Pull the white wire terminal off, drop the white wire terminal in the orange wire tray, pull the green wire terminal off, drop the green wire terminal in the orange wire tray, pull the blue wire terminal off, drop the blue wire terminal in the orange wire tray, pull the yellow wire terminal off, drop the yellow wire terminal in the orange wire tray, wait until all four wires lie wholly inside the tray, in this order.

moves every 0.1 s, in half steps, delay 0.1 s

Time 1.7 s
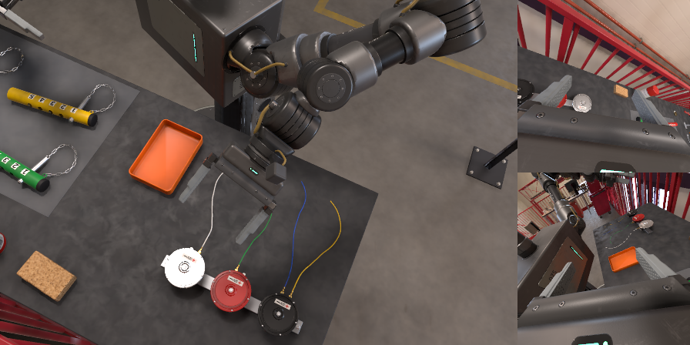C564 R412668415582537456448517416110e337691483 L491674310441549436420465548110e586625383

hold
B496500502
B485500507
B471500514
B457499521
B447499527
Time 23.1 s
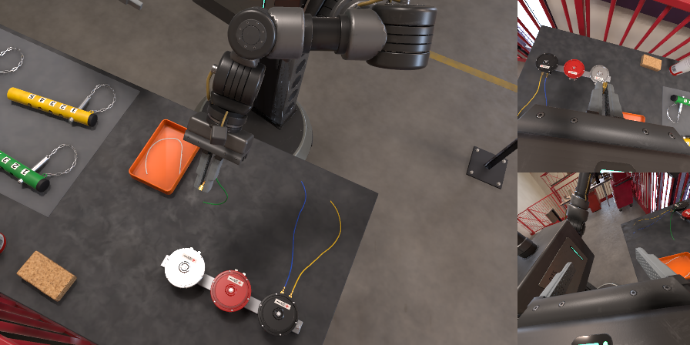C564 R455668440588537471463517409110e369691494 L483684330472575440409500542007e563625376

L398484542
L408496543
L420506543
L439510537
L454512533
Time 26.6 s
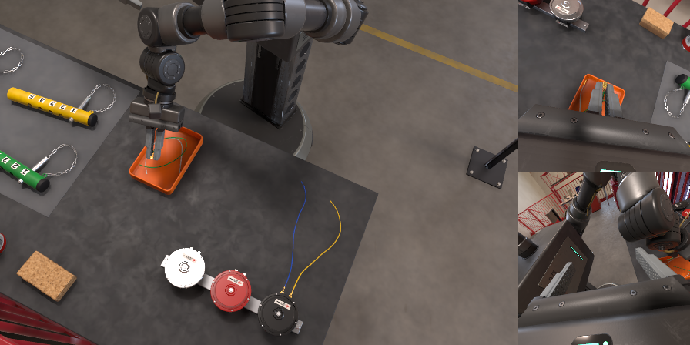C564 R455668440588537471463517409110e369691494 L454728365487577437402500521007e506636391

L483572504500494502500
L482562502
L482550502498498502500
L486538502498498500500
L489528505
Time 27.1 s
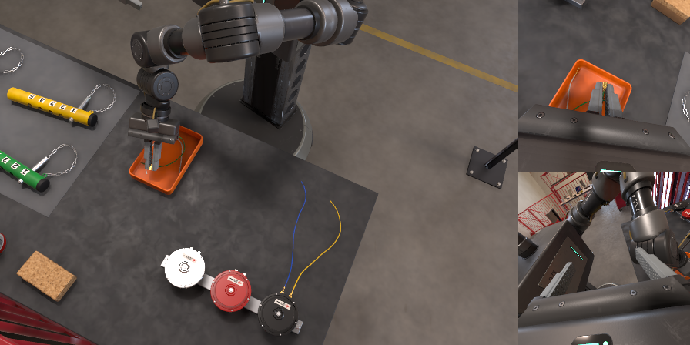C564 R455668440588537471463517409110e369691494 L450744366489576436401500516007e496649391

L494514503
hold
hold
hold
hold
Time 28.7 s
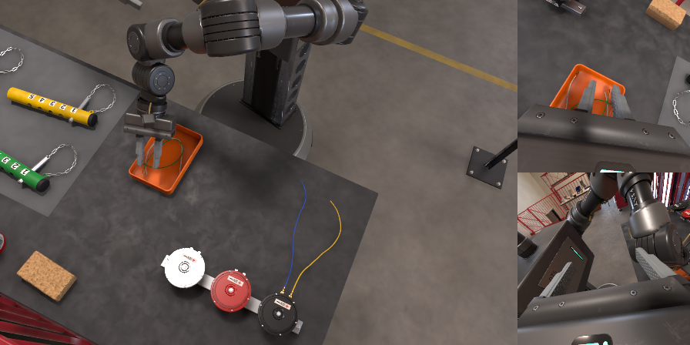C564 R455668440588536471463517409110e369691495 L449736366489576436401500516028e498645392

L587482432500508500500
L594498425500510500500
L598506423500510500500e605494432
L596506425500510500500e610498439
L595506427498508500500e621516432
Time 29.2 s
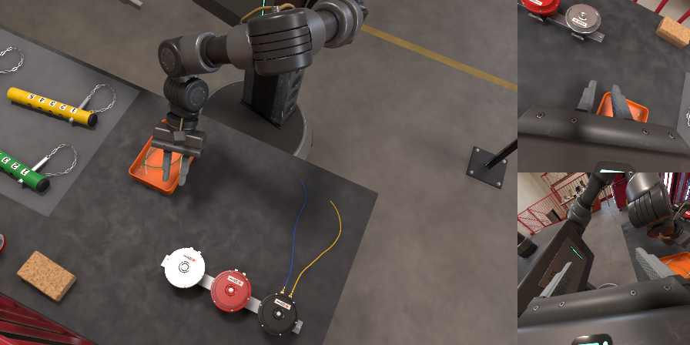C564 R455668440588536471463517409110e369691495 L468731350485576437403500523028e521638377

L595508427498508500500e634534427
L596508425500510502500e642542436
L598508423500510502500e656552444
L598508425498510500500e658564454
L597508427498510500500e661578467
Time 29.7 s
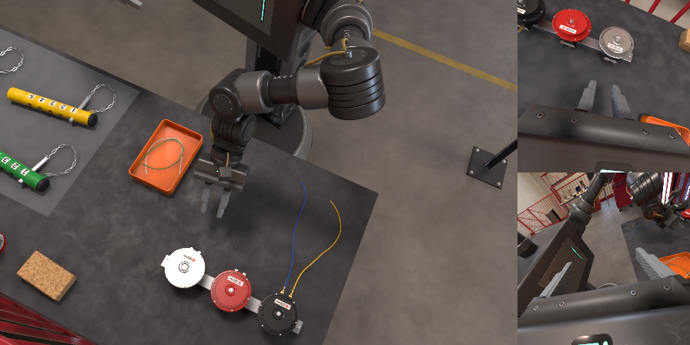C564 R455668440588536471463517409110e369691495 L491733332479575438405499531028e553645362

L594506425498510500500e657574484
L596506425500510502500e651580498
L596506425498508500500e640574511
L595508427498508500500e622568521
L591512430498508500500e605552529
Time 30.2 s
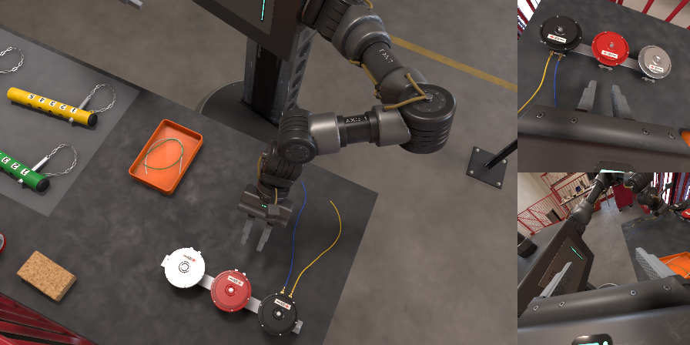C564 R455668440588537471463517409110e369691495 L514734314474575439408500538028e590664358

L582516435
L564516449
L547514463
L524508483
L509502493
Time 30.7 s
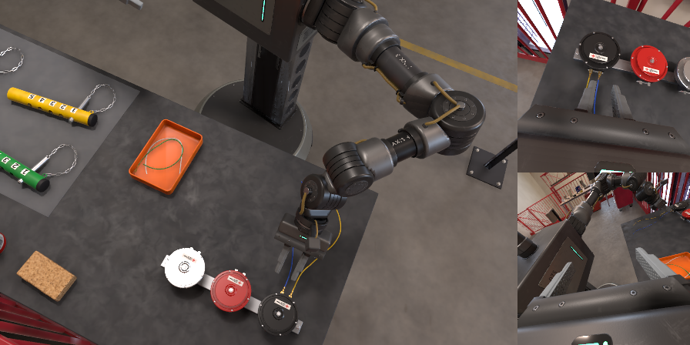C564 R455668440588537471463517409110e369691495 L532738300472575439409500542028e608673364

hold
hold
hold
L495512491500500500483
L492522481
L489530475
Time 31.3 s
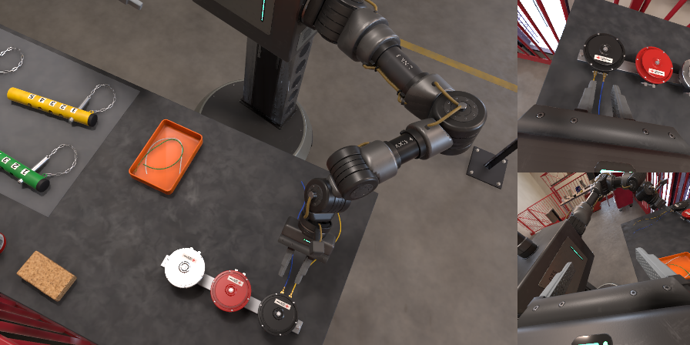C564 R455668440588537471463517409110e369691494 L533739299472574439409500541024e609674364

L489528477
L490524481
L492520483
L493516487
L495512491
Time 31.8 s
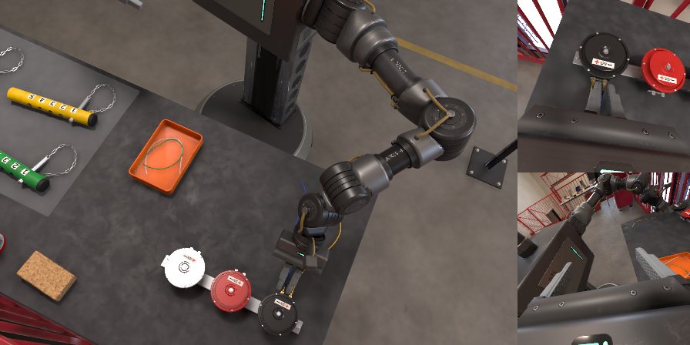C564 R455668440588537471463517409110e369691494 L531745294472575439409500541011e604676361

L498506496
hold
hold
hold
L500502498500500500489
hold
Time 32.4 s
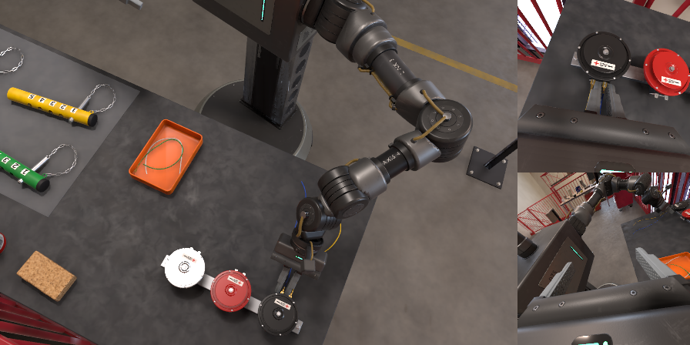C564 R455668440588537471463517409110e369691494 L530747293472574439409500542011e603677361

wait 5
L500500500
hold
L502500504
L505500509
L507500513
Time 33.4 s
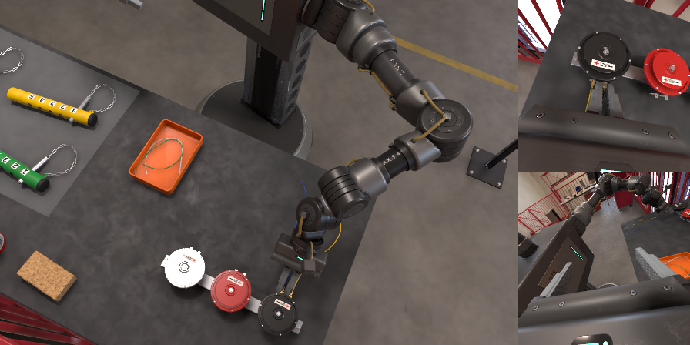C564 R455668440588537471463517409110e369691495 L530747293472574439409500542007e603677361

L508500517
L511500525
L514500532
L519500541
L517496540
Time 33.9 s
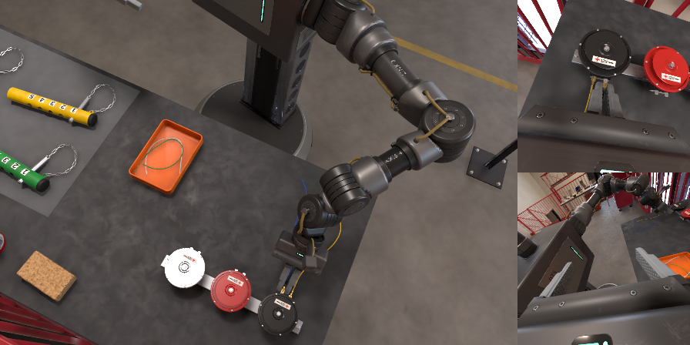C564 R455668440588536471463517409110e369691495 L532747295472574439409500541007e606677362

L507482539e519488512
L499462540
L487436543
L477418544
L465406540
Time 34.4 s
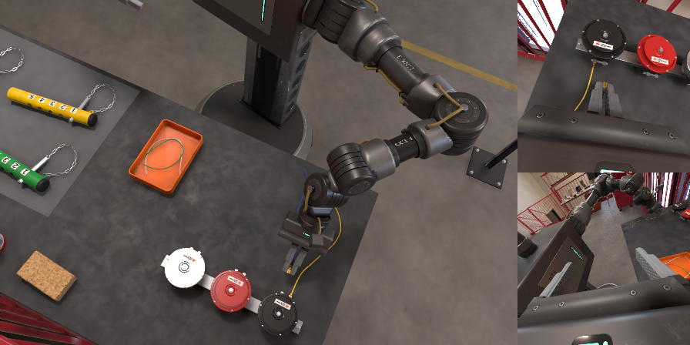C564 R455668440588537471463517409110e369691494 L534740305472574439409500542007e611675365

L457404537
L450402534e454432495
L444402534e446424498
L440404531e440424499
L436406529e437420505
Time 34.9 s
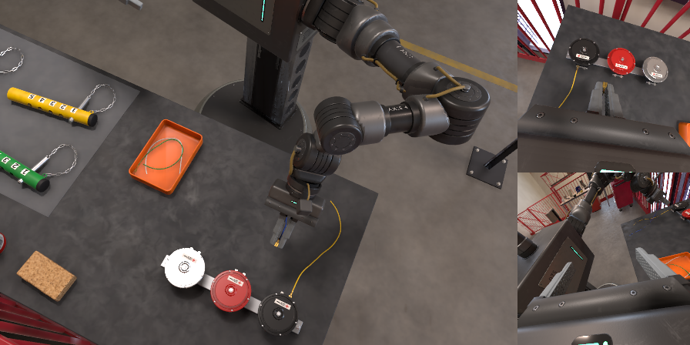C564 R455668440588537471463517409110e369691494 L523718314472574439409500542007e602661364

L430410526500502500500e432412514
L429412524e429412520
L423416523e425420521
L421420521e420420529
L415424520e416426532
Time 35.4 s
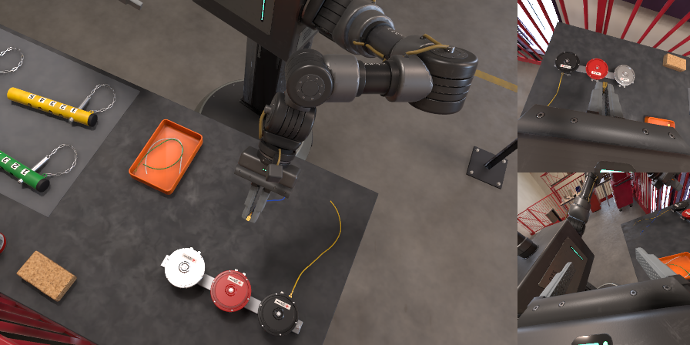C564 R455668440588537471463517409110e369691494 L507696320472574440409500542007e586641367

L415428522e414438532
L410434526e412450528
L406438527e407448537
L404446531e404448545
L403454537500500500500e404458547
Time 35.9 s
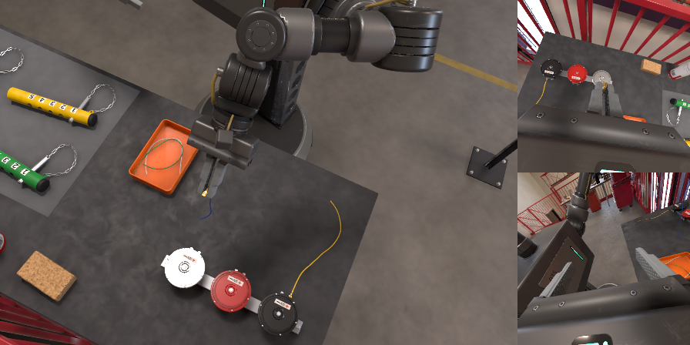C564 R455668440588537471463517409110e369691494 L486679326472575440409500542007e565626375

L402464543e404472541
L402476549e405482539
L405488551
L413498554500502500500
L427506554
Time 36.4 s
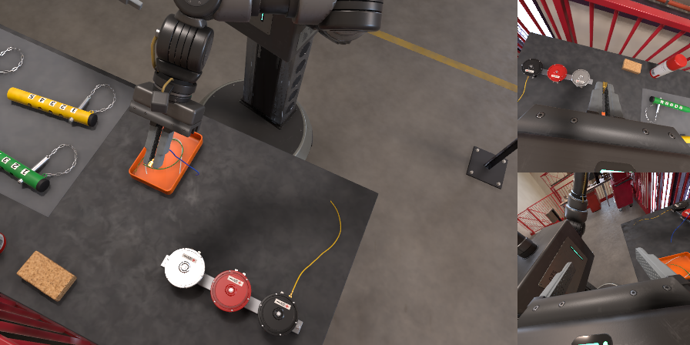C564 R455668440588537471463517409110e369691494 L462672336472575440409500542007e542619385

L442512549
L457516539e458496529
L468514530e470490533
L479510524e479490526
L488506517
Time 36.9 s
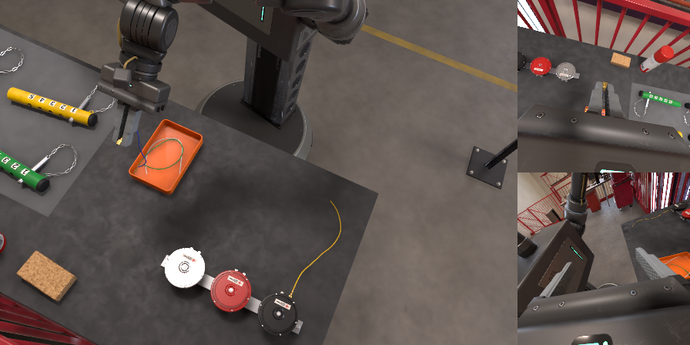C564 R455668440588537471463517409110e369691494 L448674347472575440410500543007e529618393

hold
L498502500
hold
hold
hold
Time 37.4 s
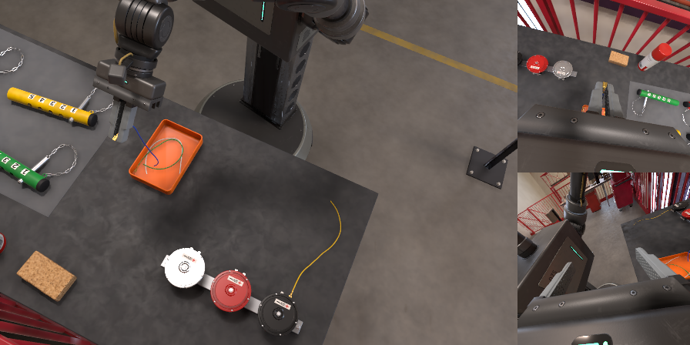C564 R455668440588537471463517409110e369691495 L446675349472575440410500543007e527618394

hold
hold
hold
hold
hold
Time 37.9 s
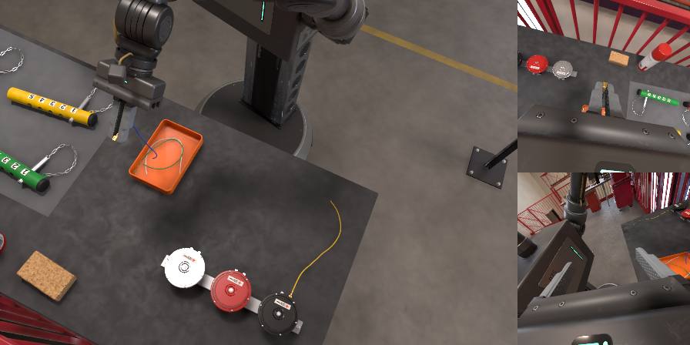C564 R455668440588537471463517409110e369691495 L446675349472575440410500543007e527618394

L499514494
L499528488
L502550486500502500500
L505562489500504500500
L514574502
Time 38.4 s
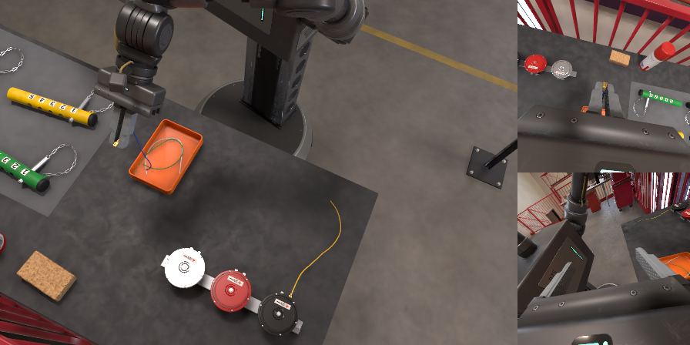C564 R455668440588536471463517409110e369691495 L446680347472575440410500543007e527620392

L523578513502504500500
L529578526502506500500e515518472
L531578530e513518475
L525582529502504498500e501522478
L519584526e488528478
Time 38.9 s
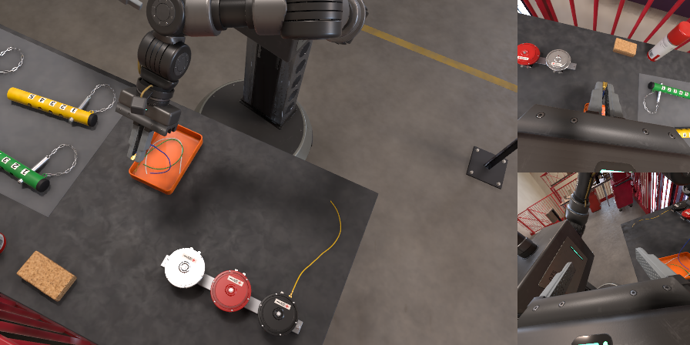C564 R455668440588537471463517409110e369691495 L451698350469575442412500547007e529625384

L507586523502502498500e476532481
L499588522e465538486
L491584525
L485582528500498500500
L480580534500496500500
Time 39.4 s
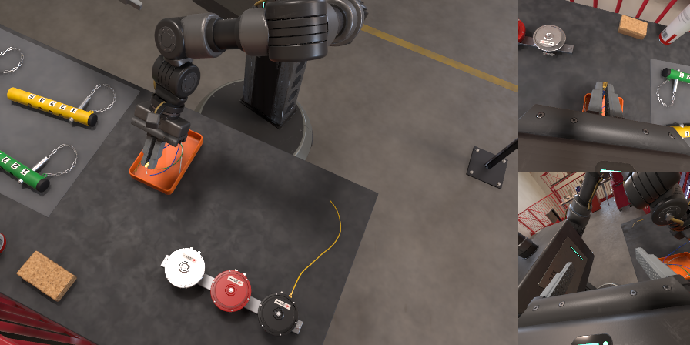C564 R455668440588537471463517409110e369691494 L453719356469576443412500548007e523633380

L478578534500496500500
L480576530500496500500
L485572524500496500500
L492564519500494500500e452542510
L494556515e460534511
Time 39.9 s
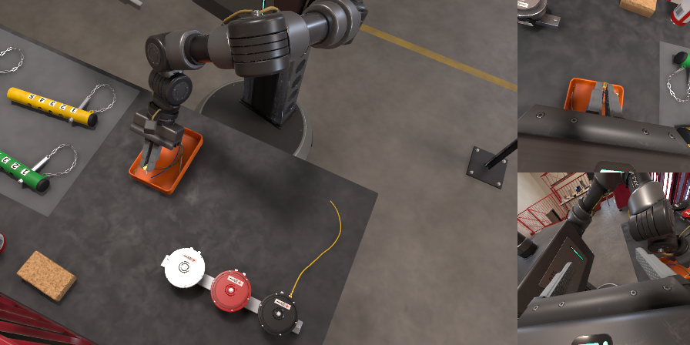C564 R455668440588537471463517409110e369691494 L448738363471576442411500545007e509645381

L497542510
L499530506500498500500
L502518502
hold
hold
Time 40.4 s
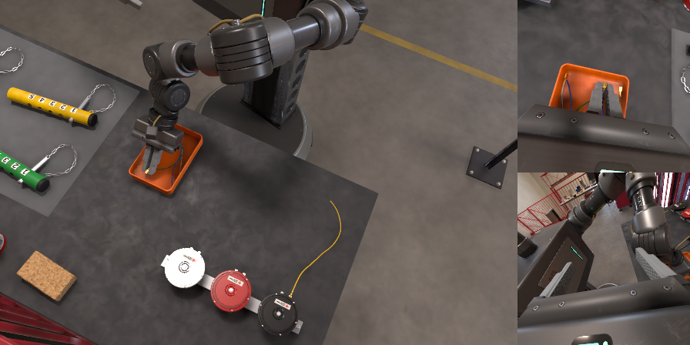C564 R455668440588537471463517409110e369691494 L448748366473576441409500542007e502652383

hold
L500498502500500500521
hold
hold
hold
hold
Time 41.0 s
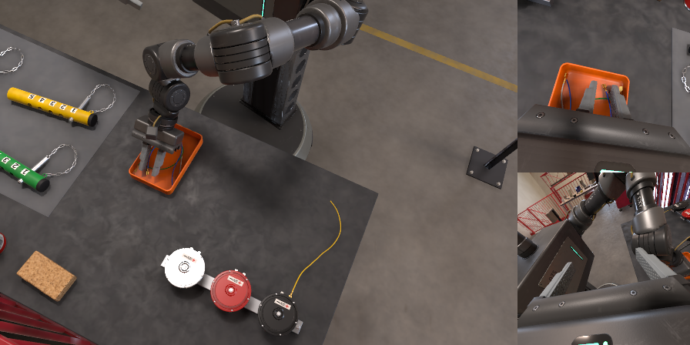C564 R455668440588536471463517409110e369691494 L448748366473576441409500542028e502652383

hold
L502490500
L502472500
L502446498
L505424495
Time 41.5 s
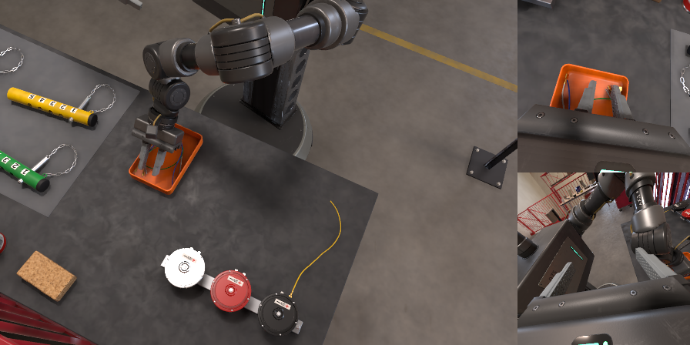C564 R455668440588536471463517409110e369691494 L448746366473576441409500542028e503650383

L522420482
L549434463
L573464446e583466464
L586486434
L591502430
